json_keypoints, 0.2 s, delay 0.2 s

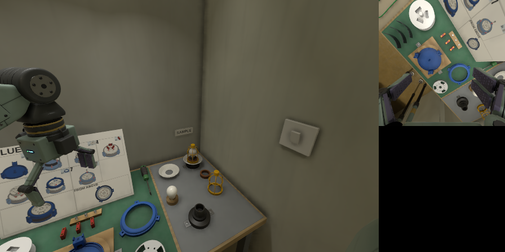R 655 19 256, 1 1 -100, 68 -74 0, 120. Base. Camera 230 -55 534, 74 -56 -37, -60 -80 0
{"arm": {"points": [654.0, 18.2, 376.2, 607.5, 70.5, 256.2, 702.2, -32.4, 256.2]}, "base": [0.0, 0.0, 0.000]}

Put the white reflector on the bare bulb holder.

{"arm": {"points": [656.5, 8.3, 371.2, 613.3, 60.7, 250.0, 704.9, -45.1, 252.4]}}
